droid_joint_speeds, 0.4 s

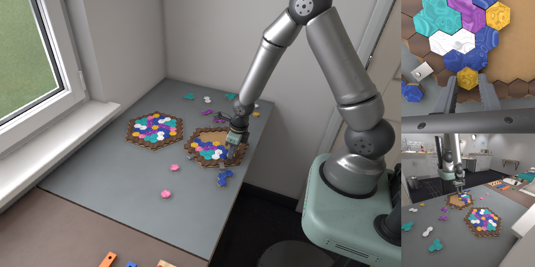R joints 17 34 6 131 -12 11 0, 424 -75 32, 8 0 -100, 0 -100 0, 28. Torso joints 529. Base. Camera 241 709 748, 30 -73 -62, -92 -40 3

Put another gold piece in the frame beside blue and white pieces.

[-0.02, 0.04, -0.02, 0.01, -0.01, -0.05, 0.01, 0.82, 0.000, 0.000, 0.000, 0.000]
